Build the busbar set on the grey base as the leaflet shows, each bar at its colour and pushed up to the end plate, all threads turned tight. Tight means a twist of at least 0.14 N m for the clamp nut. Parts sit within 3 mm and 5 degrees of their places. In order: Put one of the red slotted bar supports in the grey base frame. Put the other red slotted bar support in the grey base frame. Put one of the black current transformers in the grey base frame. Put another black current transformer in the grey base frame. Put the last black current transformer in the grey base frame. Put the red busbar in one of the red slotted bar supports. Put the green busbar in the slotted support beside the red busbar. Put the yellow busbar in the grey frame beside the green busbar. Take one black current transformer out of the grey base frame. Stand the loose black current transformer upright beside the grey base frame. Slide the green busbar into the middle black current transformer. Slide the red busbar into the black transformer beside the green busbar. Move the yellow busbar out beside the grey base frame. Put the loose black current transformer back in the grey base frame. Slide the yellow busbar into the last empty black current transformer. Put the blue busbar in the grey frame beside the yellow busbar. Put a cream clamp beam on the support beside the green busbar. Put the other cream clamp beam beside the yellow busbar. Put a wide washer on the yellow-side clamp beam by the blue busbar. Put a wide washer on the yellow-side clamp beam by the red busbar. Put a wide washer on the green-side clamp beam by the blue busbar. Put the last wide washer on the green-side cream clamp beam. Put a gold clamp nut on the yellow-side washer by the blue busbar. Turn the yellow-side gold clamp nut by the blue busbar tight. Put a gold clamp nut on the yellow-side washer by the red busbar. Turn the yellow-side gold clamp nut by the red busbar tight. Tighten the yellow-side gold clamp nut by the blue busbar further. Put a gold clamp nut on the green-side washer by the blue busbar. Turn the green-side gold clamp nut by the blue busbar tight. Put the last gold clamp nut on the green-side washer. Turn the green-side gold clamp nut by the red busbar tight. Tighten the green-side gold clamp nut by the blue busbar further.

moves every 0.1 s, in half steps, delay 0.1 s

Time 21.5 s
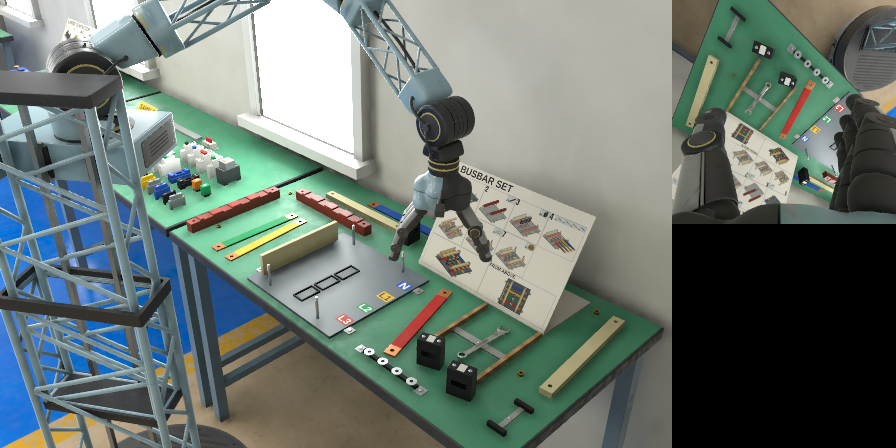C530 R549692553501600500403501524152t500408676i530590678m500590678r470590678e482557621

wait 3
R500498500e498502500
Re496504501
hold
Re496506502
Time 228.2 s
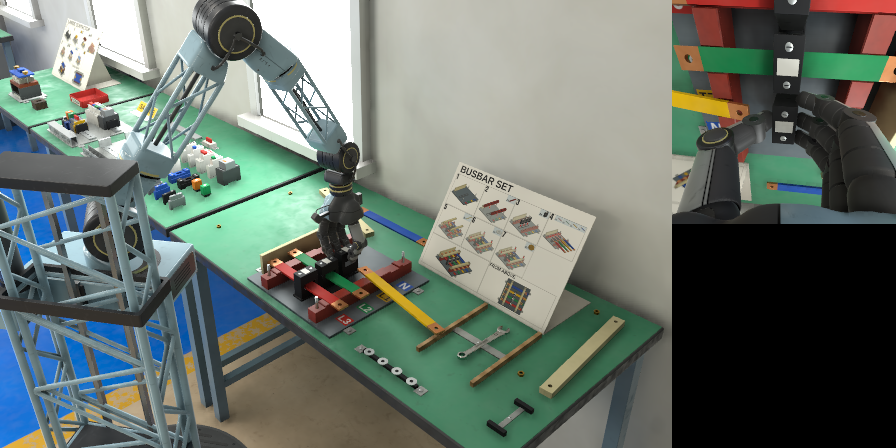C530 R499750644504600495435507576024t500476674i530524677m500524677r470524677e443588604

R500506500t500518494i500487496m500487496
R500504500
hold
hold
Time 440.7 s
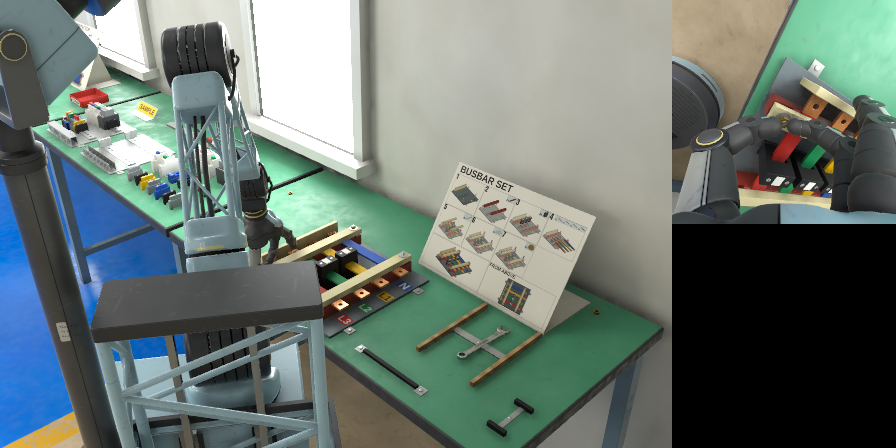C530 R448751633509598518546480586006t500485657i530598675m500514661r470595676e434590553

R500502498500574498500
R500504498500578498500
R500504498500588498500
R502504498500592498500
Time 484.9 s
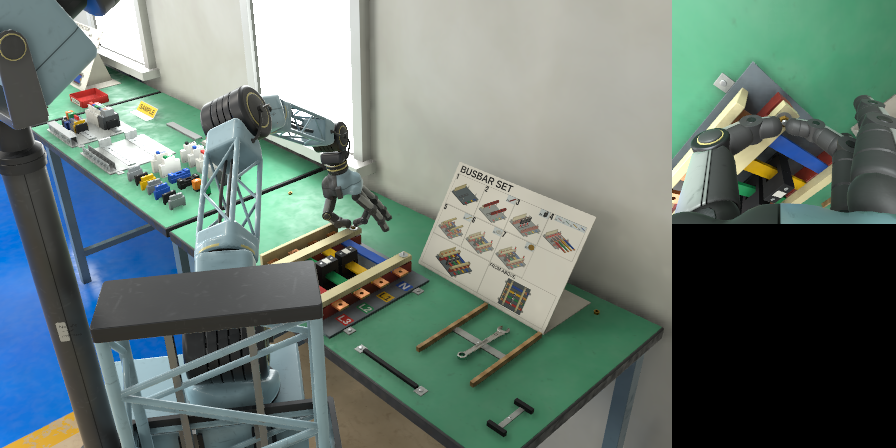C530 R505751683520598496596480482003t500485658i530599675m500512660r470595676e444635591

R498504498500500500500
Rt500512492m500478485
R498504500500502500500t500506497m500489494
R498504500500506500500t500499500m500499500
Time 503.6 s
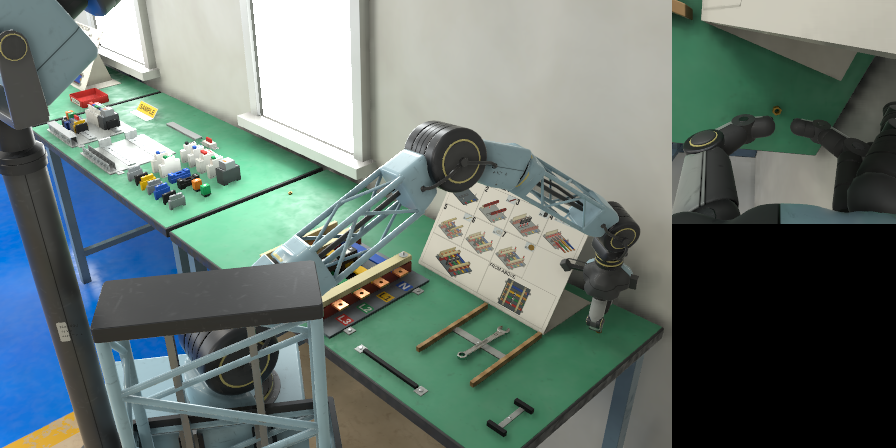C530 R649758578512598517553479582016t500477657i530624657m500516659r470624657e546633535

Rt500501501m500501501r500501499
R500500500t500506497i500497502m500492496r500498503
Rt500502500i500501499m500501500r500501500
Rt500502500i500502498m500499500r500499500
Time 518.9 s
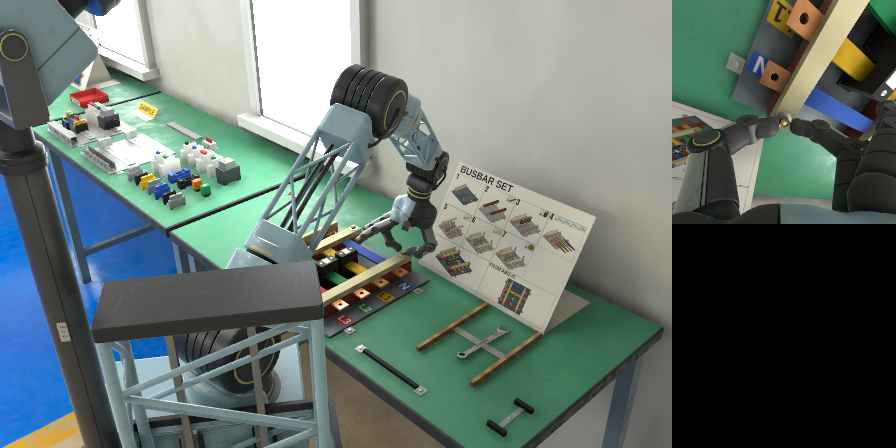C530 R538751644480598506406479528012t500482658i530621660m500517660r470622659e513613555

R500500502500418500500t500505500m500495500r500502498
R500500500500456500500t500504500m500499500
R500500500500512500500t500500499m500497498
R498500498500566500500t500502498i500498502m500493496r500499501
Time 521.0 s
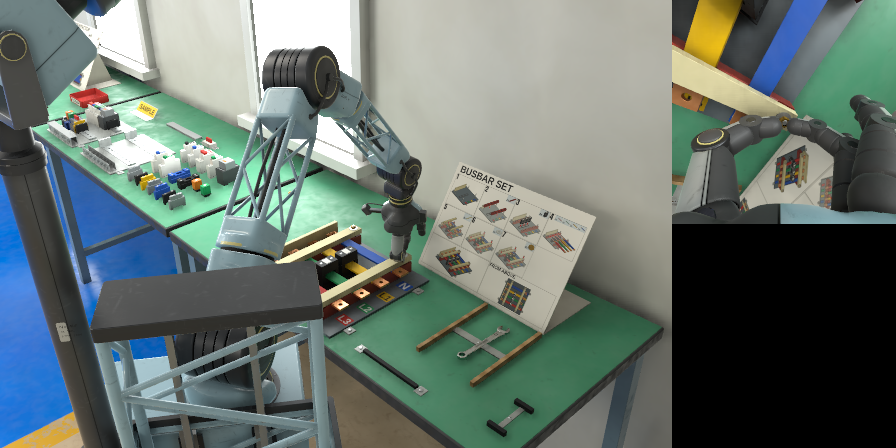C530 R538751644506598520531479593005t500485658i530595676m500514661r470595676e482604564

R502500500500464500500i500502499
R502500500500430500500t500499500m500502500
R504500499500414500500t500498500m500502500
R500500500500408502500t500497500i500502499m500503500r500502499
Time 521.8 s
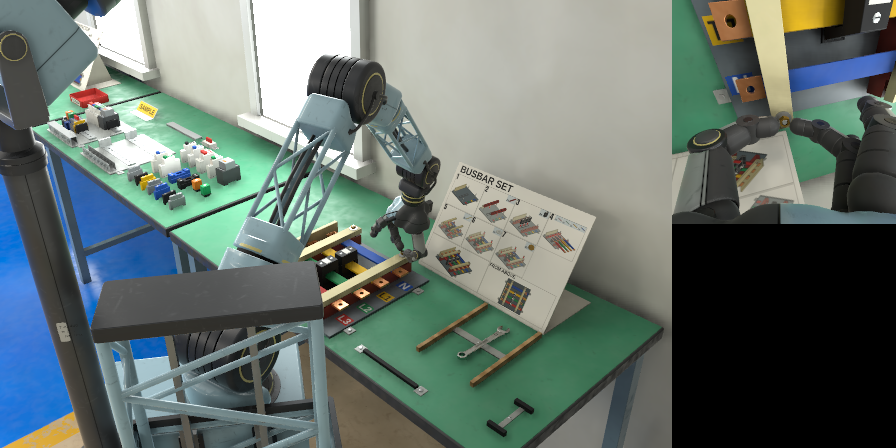C530 R538751644487598515436480574013t500481658i530609668m500518661r470610668e508610555

R502500502500396502500t500501500i500512490m500498499r500512490
R498500502500394502500t500505500m500495500
R500500502500396502500
R500500502500424500500i500502499m500495500
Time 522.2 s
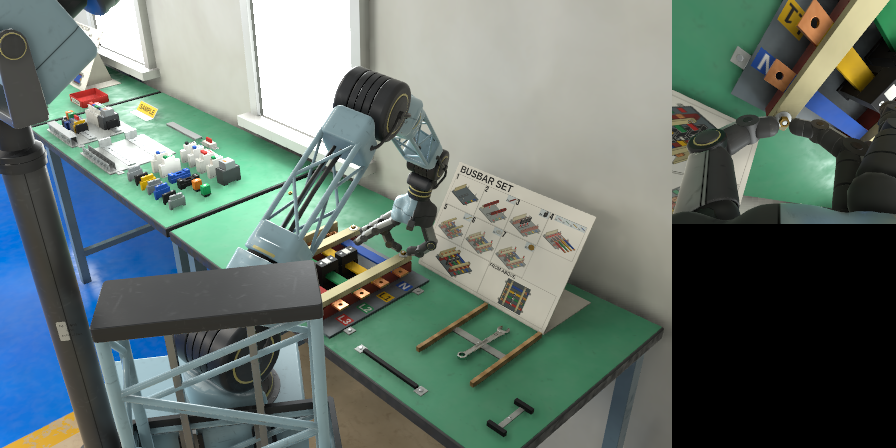C530 R538751644480598503404479517010t500482658i530623658m500516660r470621660e515616555

R500502502500462500500t500501500m500500499
R500500500500516500500t500500499i500498502m500496497r500504496
R500500498500570500500t500502498i500495505m500493496r500501499
R500498498500600500500t500504497i500493506m500489494r500497502
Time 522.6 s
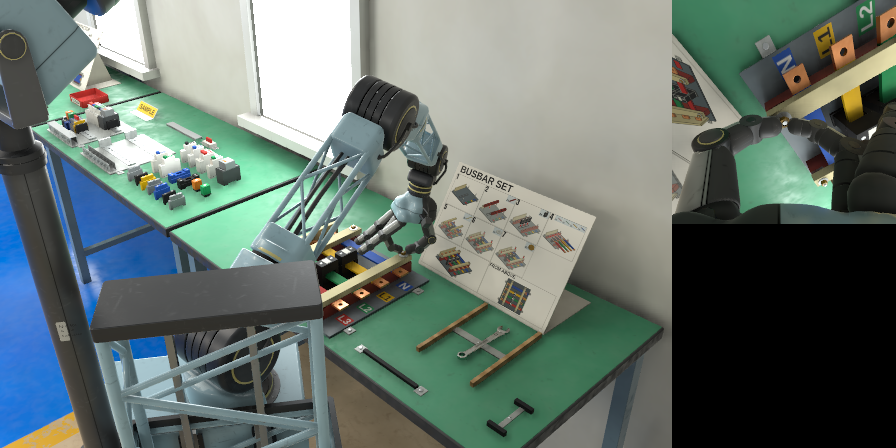C530 R538751644479598497403479488006t500485658i530625657m500515661r470619662e518619556

R500498498500608500500i500492506r500495504
R500500498500608500500t500505497i500492506r500495504
R498500498500602500500i500492506r500497502
R498500498500598500500i500492505r500498502e435466511
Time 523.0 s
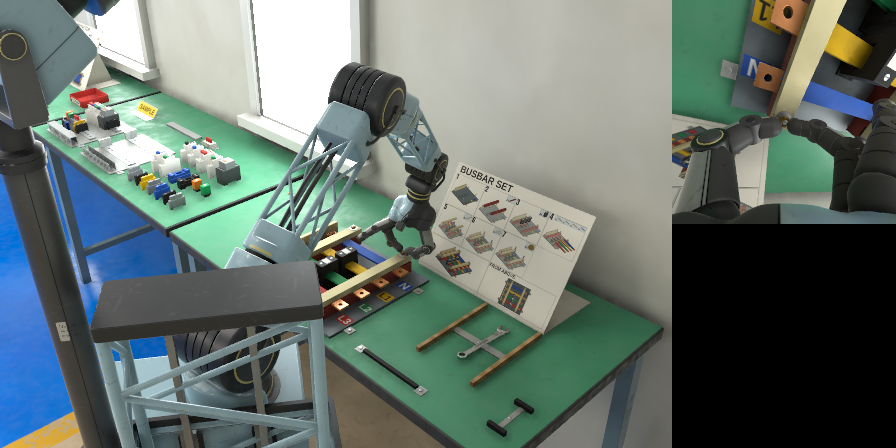C530 R538751644484598514428479566006t500485657i530615665m500514661r470611668e508609555

R498500498500594498500i500492505r500498501
R498500498498592498500i500492505r500498501
R498500500498590500500i500492505
R498500500500588500500i500492505
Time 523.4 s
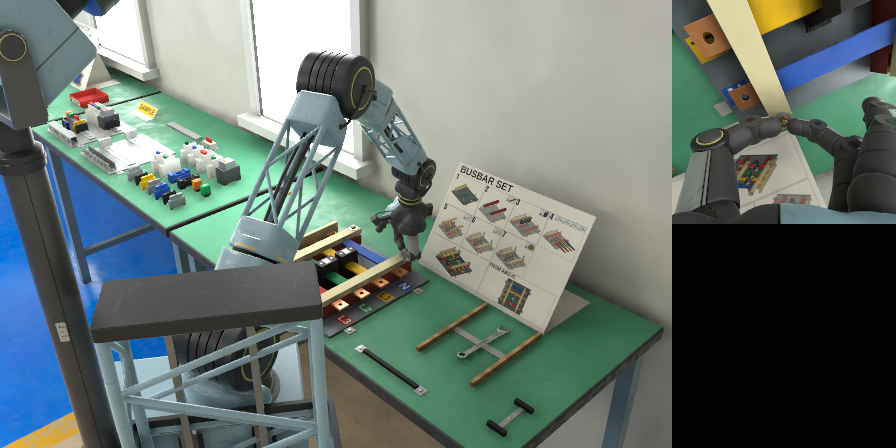C530 R538751644495598521480479596006t500485657i530606671m500514660r470606672e496605558

R500500500500576498500t500503498i500497502m500493496r500503498
R500500500500546498500t500501499i500503498m500498499r500502499
R500500500500510500500t500499500i500505497m500501500
R502500500500464500500
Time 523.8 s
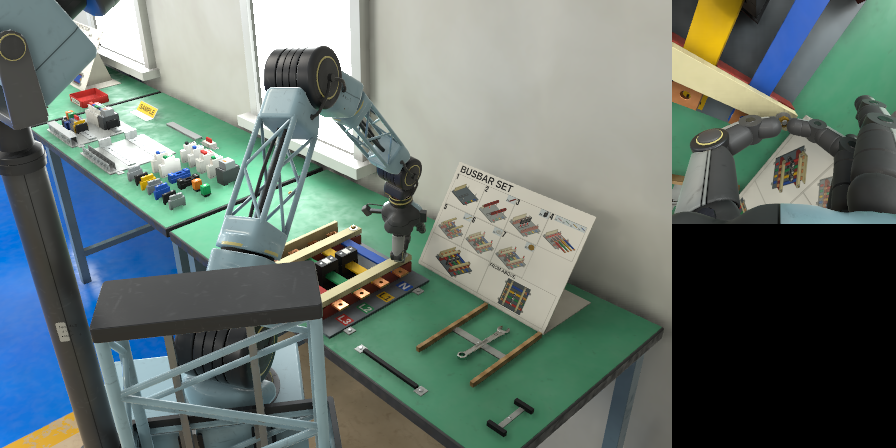C530 R538751644507598520532479592006t500485657i530602673m500514661r470603673e483604563

R502500500498428500500t500498500m500502500
R502500500500412500500i500501499m500502500
R502500500500408502500t500497500i500506496m500503500r500506496
R502498500500406502500i500513491m500502500r500508494
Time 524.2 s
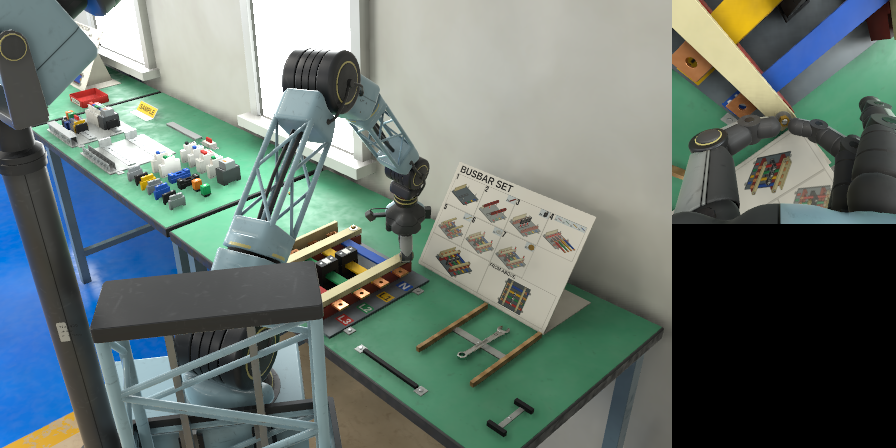C530 R538751644498598520490479597009t500483657i530604672m500516661r470605672e494604559

R502500502500402502500i500515490r500514489e568528483
R502500502500400502500i500513491r500510492
R500500502500398502500i500508494r500510493
R502498502500396502500t500501501i500504496m500498500r500513489
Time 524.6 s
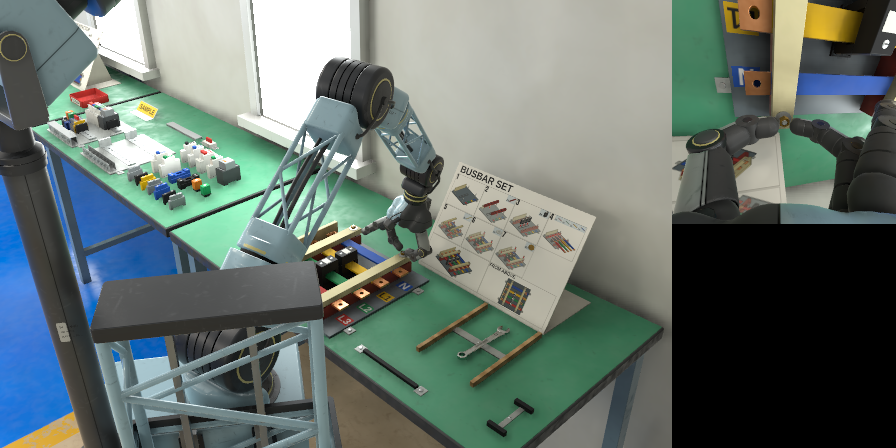C530 R538751644485598514428480566013t500481657i530620661m500517661r470612668e508610555

R500500502500396502500t500505501m500494500
R499502504500398502500
R500500502500426500500m500494499
R500500502500466500500t500499499m500498498
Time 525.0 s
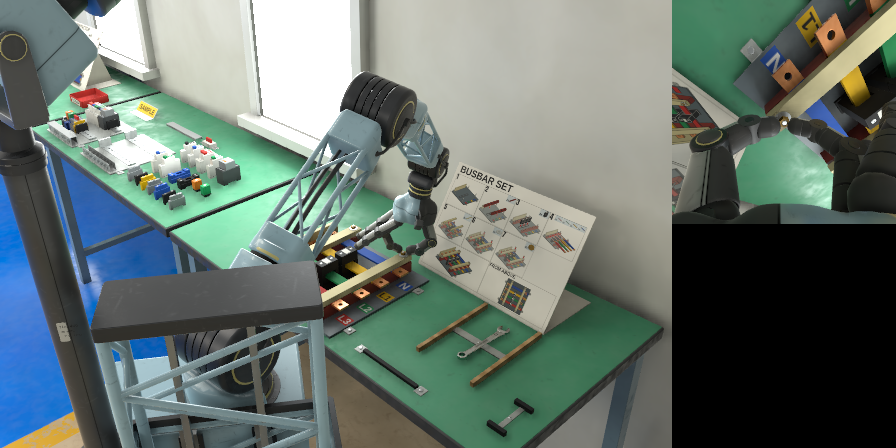C530 R538751644479598499402479497007t500484658i530624657m500514661r470619662e518619556

R500500500500524500500t500501498i500498502m500494496r500504497
R500500498500574500500t500503497i500493506m500491494r500499500
R499500496500602500500t500505497i500493506m500489494r500495504
R499500496500608500500i500492506r500492506e455456496
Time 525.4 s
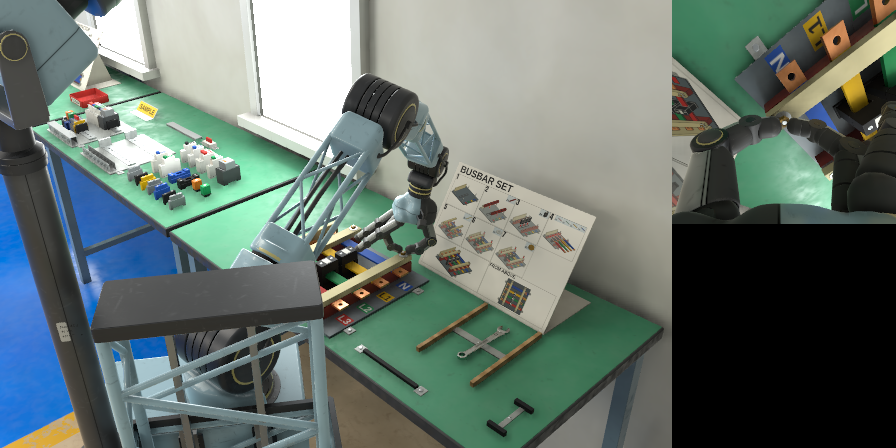C530 R538751644479598501402479506006t500485657i530622659m500514661r470621660e517618555

R499500496500606500500i500492506r500492506
R500500498500604500500i500492506r500492506
R498500498498600500500i500492505r500492505
R498500498498596498500i500492505r500492505
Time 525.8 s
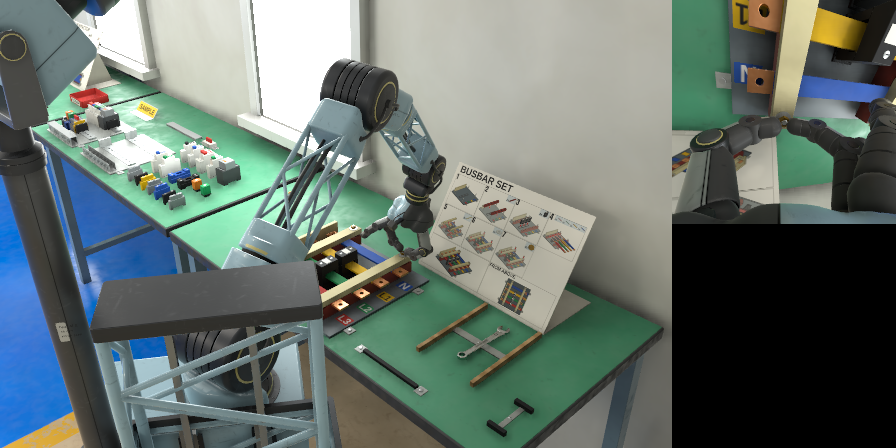C530 R538751644486598516435479573006t500485657i530612667m500514661r470612667e507609555

R498500498500594498500i500492505
R498500498500590500500i500492505r500494503
R498500500500586500500i500492504
R500500500498572498500i500495502r500495502
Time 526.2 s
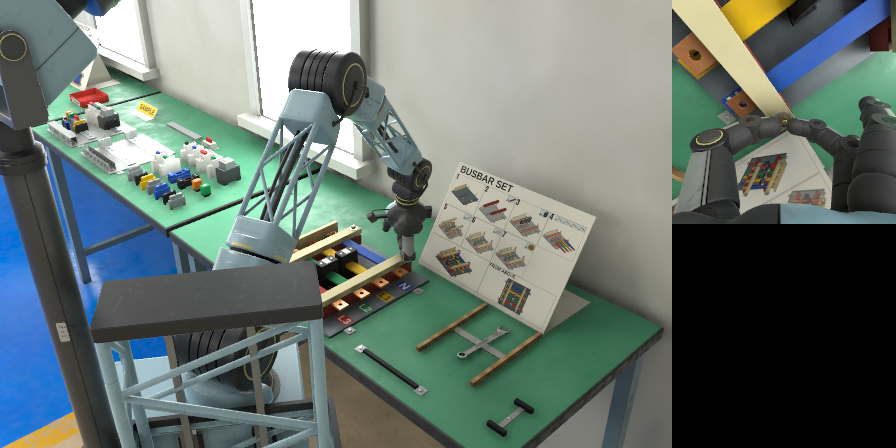C530 R538751644499598521498479598005t500485657i530603673m500514661r470603672e493604559

R500500500500540498500i500497501r500495502
Ri500497501r500495502
R502500500500500500500
hold
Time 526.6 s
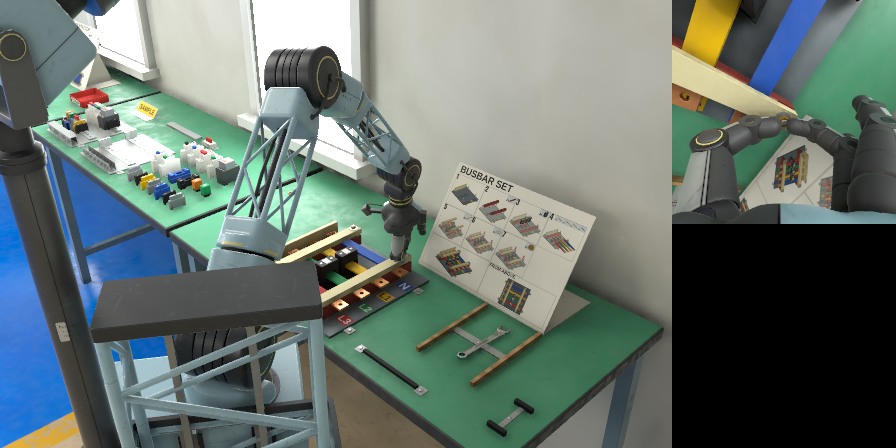C530 R538751644506598520531479593005t500484657i530596676m500513661r470596675e483604563

R500500500500500500500t500503499m500493497
R500500500500504500500t500501500i500501500m500499500r500501500
R500500500500492500500t500499500m500501500
R502502500500456500500
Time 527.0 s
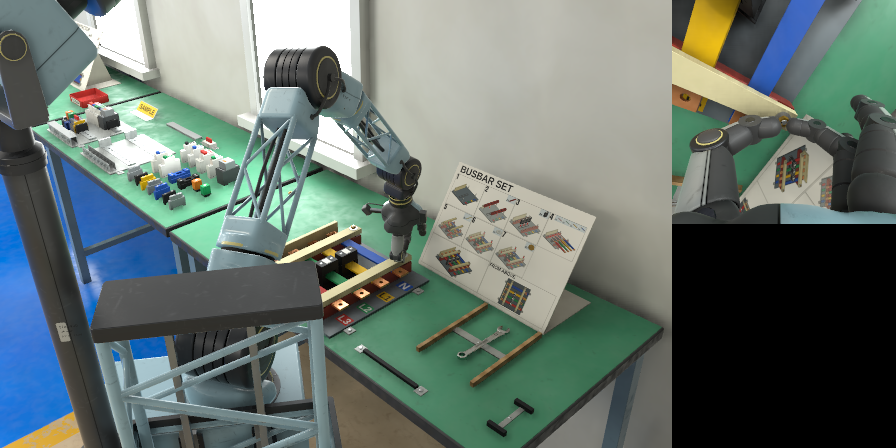C530 R538751644507598520532479592006t500484658i530596676m500513661r470596676e483604563

R502502500500426500500t500498500m500502500
R504500499500414502500t500498500m500502500
R500498500500410502500t500498500m500503500e577516474
R502498502500406502500m500503500
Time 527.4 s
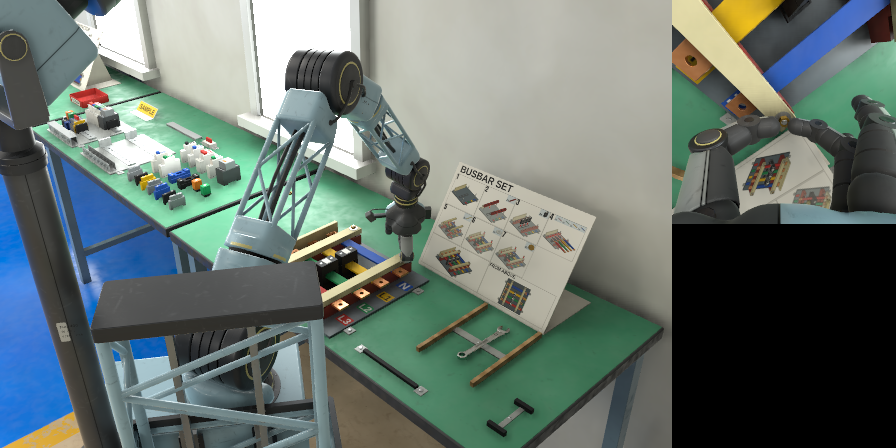C530 R538751644496598520481479596009t500482658i530596676m500515661r470596676e498606557

R502500502500402502500t500499500i500513493r500513493
R504500501500400502500i500517490m500500499r500517490
R502500502500398502500i500520487r500520487
R500500502500396502500t500502500i500518486m500497499r500518486
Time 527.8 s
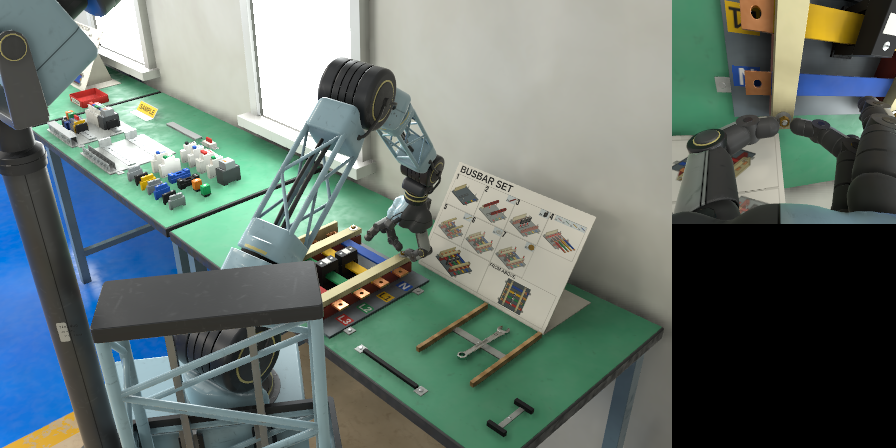C530 R538751644485598513427480565013t500482657i530606670m500518661r470607670e509610555

R500500502502394502500t500505501m500495500
R500500502502400500500m500495500
R500500502500430500500t500504500m500499500
R500500502498470500500t500499500m500498499
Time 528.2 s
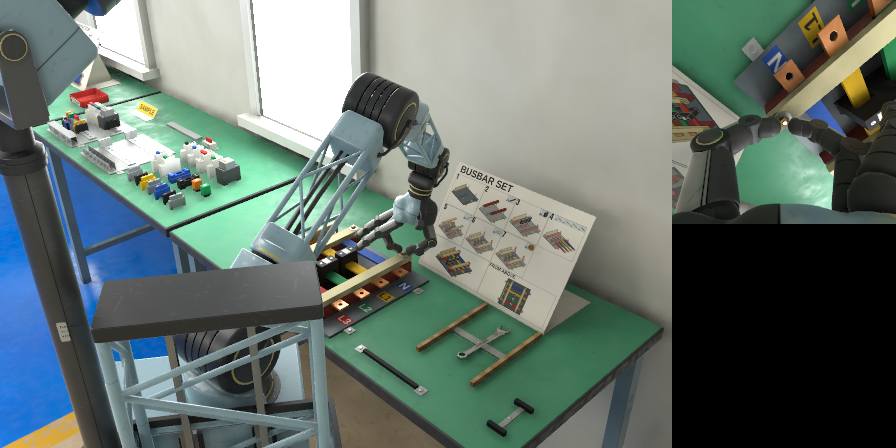C530 R538751644480598498403479488006t500485658i530624657m500515661r470624657e519620556

R500500500500528500500t500501498i500499502m500495497r500499502e488490502
R500500498500580500500t500503497i500496504m500491495r500496504
R499498496500604500500t500505497i500493506m500489494r500493506
R499500496500608500500i500493506r500493506
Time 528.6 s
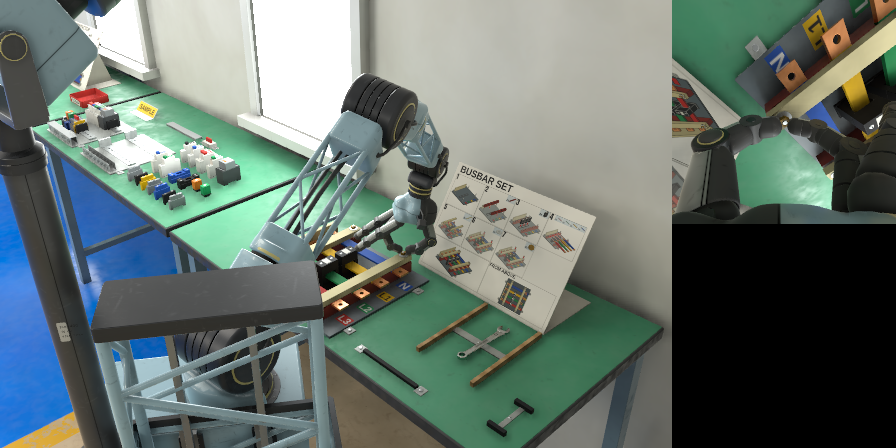C530 R538751644479598503404479518006t500485657i530622659m500514660r470622659e515615555

R500500498500606500500i500492506r500492506
R498500498500602500500i500492506r500492506
R498500498500598500500i500492506r500492506
R498500500498594500500i500492505r500492505
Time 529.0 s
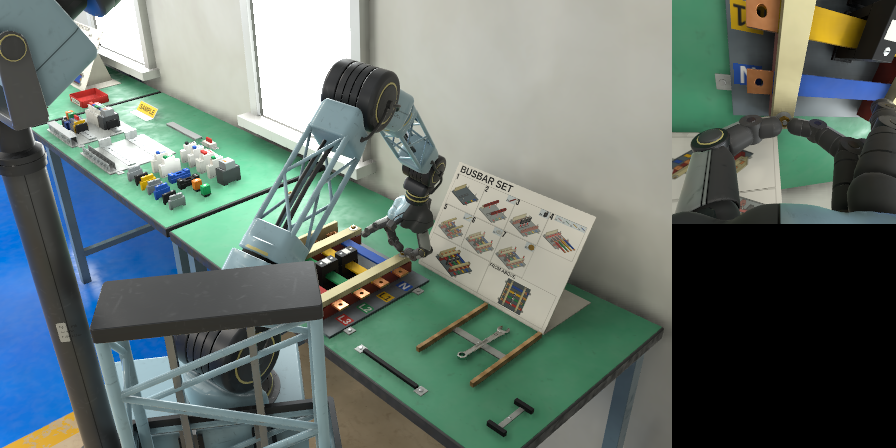C530 R538751644486598516437479575006t500485657i530614666m500514660r470614666e508609555

R498500500498592500500i500492505r500492505
R498500500500590498500i500492504r500492505
R498500500500588498500i500492504r500492504
R498500500500572500500t500503498i500498501m500494497r500498501
